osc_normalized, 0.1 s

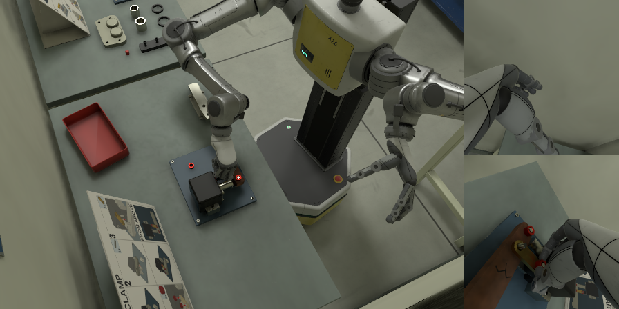R 586 77 78, 35 -8 -93, 21 98 0, 3, tips 18 37 122, 20 66 123, 7 47 76, -11 44 68. L 448 479 441, 89 2 -45, 10 -98 15, 104, tips 9 10 133, 25 -112 135, 6 -113 135, -11 -113 131. Base. Camera 934 567 1282, -31 -38 -87, -80 60 3

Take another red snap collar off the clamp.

[0.008, -0.001, 0.039, 0.000, 0.000, 0.000, 1.00, 0.000, 0.000, 0.000, 0.000, 0.000, 0.000, 0.000, 0.000, -0.006, 0.000, 0.000, 0.000, 0.000, 0.000, 0.000, 0.000, 0.000, 0.000, -1.00, 0.000, 0.000, 0.000, 0.000, 0.000, 0.000, 0.000, 0.000, 0.000, 0.000, 0.000, 0.000, 0.000, 0.000, 0.000]
